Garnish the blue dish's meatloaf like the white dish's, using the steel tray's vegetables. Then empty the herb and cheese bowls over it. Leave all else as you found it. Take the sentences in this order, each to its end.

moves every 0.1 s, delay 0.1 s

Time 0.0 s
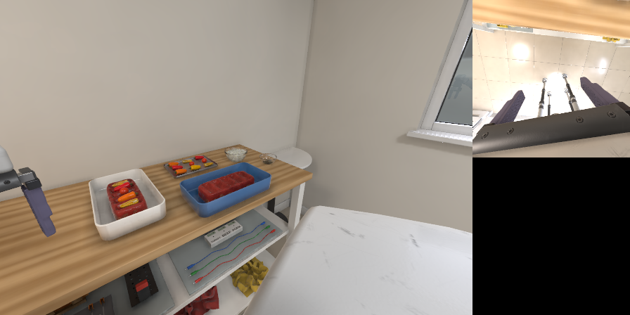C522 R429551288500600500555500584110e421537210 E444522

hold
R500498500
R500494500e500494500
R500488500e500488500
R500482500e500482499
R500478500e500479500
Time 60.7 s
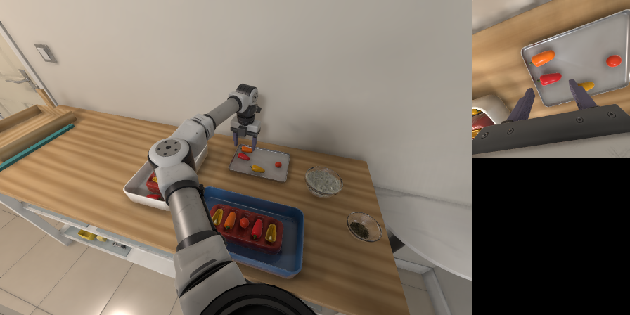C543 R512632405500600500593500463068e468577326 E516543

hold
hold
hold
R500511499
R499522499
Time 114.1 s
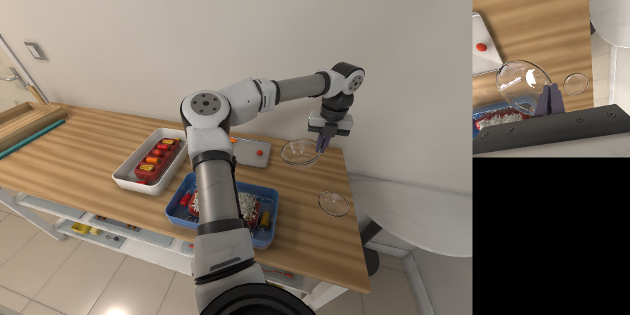C543 R573605369499600500596501473004e493552329 E516543

R516520520506500519500
R513529516504500515500
R508538512503500511500e533514502
R503543506e519517504
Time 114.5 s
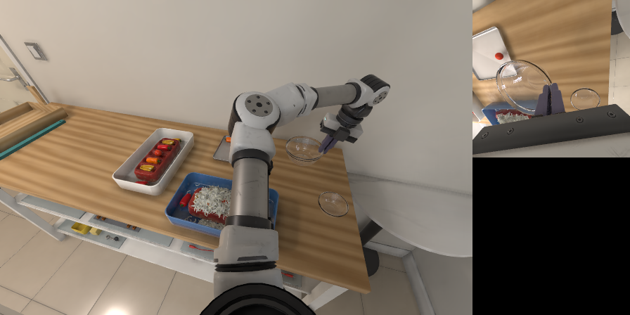C543 R580614377475597507593526474004e514554331 E516543

R501542502e509518505
R499536500e503516505
R499528500
R499521500
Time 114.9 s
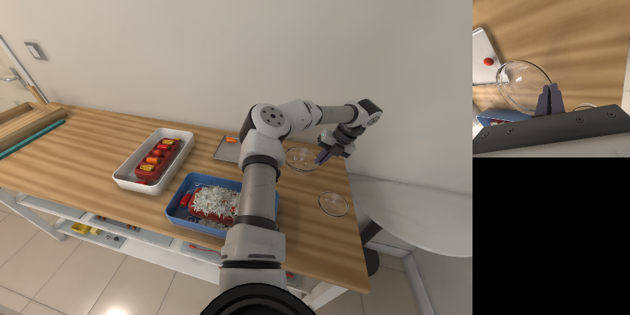C543 R581630378470595508592531474004e519561332 E516543

R500517499500500501522
R500510499
hold
hold
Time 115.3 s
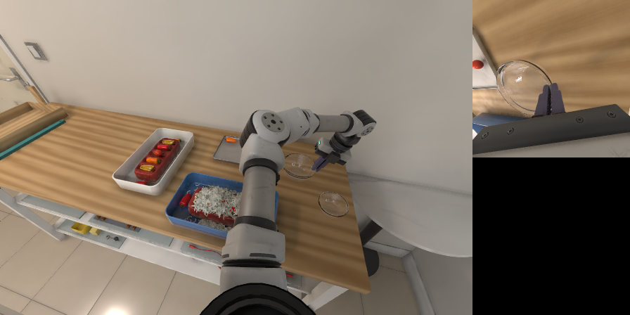C543 R581638378470595508591531474006e519564333 E516543

hold
hold
hold
hold
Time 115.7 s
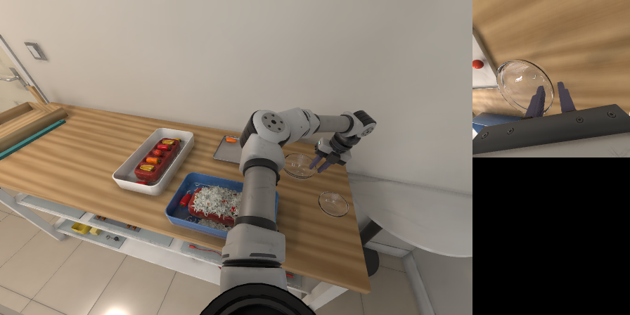C543 R581638378469595508591532474026e519564333 E516543

hold
R501498500
R503489500
R507479499501500500504
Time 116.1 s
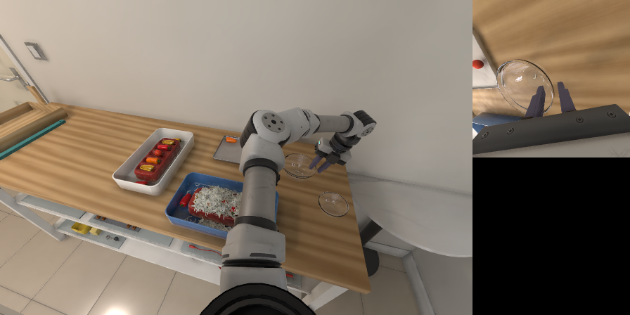C543 R581638378469595508591532474026e520564333 E516543

R508470496
R507466492500500500527
R500464484
R492464477500500500535
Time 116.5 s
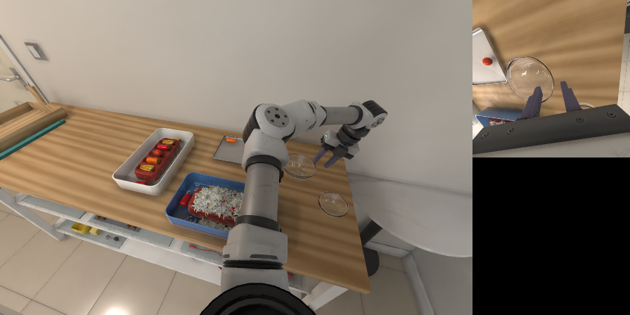C543 R583629377469595509591532474037e521559332 E516543

R486466472
R484470471500500500523
R486478476
R490485483
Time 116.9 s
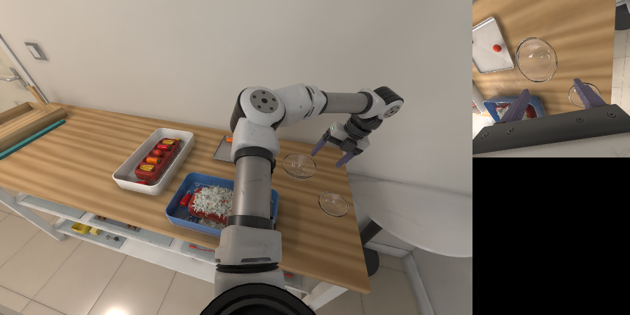C543 R579613366470595510591532474090e513549330 E516543

R495492491
hold
hold
hold
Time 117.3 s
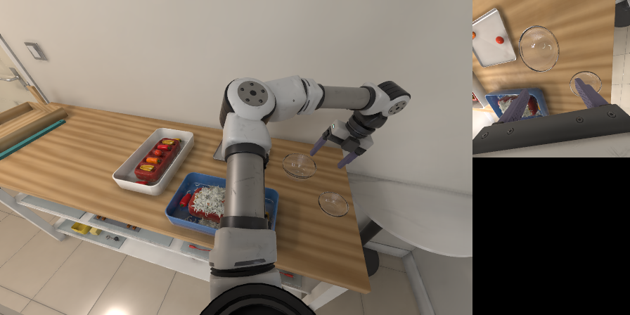C543 R577609362470595509591531474090e509546328 E516543

hold
hold
hold
hold
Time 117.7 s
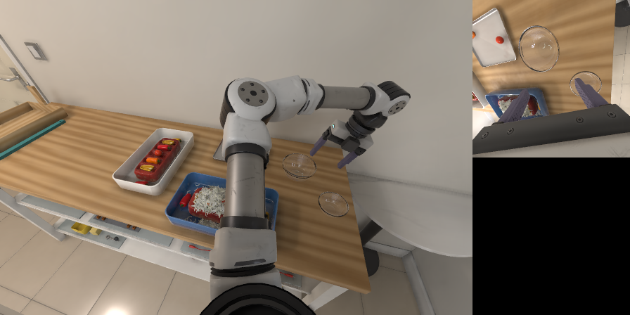C543 R577609362470595509591531474090e509546328 E516543

hold
hold
hold
hold
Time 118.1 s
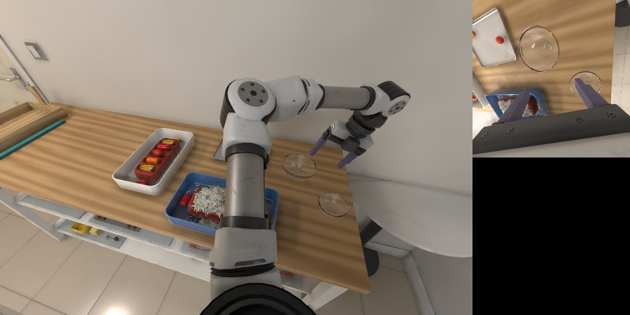C543 R577609362470595509591532474090e509546328 E516543

hold
hold
hold
hold
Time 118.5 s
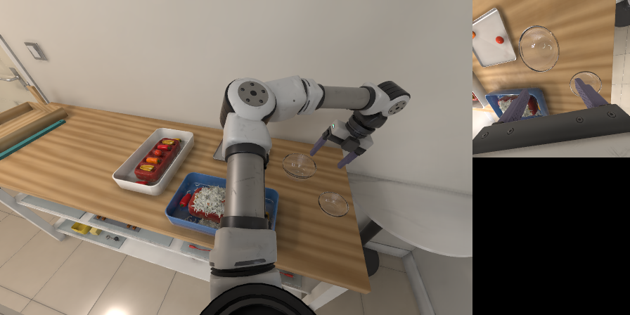C543 R577609362470595509591532474090e509546328 E516543

hold
hold
hold
hold
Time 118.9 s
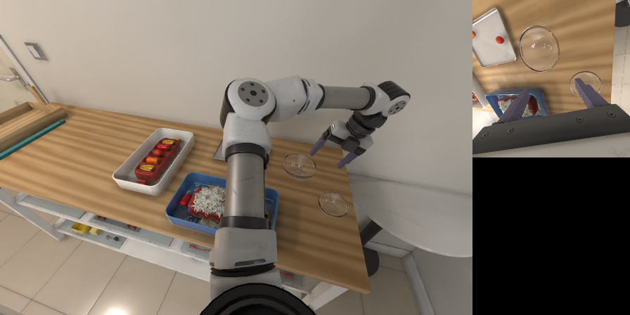C543 R577609362470595509591532474090e509546328 E516543

hold
hold
hold
hold
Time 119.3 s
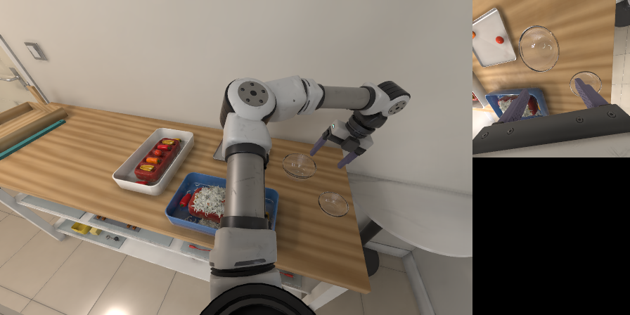C543 R577609362470595509591532474090e509546328 E516543

hold
hold
hold
hold
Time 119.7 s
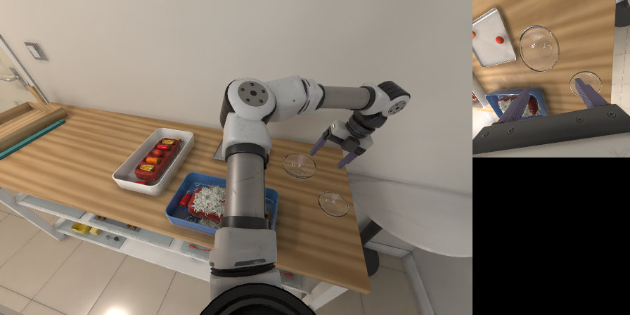C543 R577609362470595509591532474090e509546328 E516543

hold
hold
hold
hold
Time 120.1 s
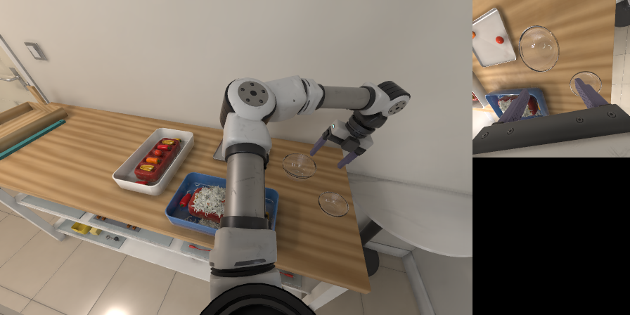C543 R577609362470595509591532474090e509546328 E516543

done
